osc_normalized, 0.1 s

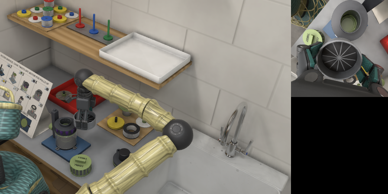R 563 -48 177, -1 0 -100, 96 28 -1, 100. Base. Camera -576 -673 1261, 78 23 -58, 35 -93 10

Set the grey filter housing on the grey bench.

[-0.002, -0.088, -0.104, 0.002, 0.005, 0.048, -0.64, 0.000, 0.000, 0.000]
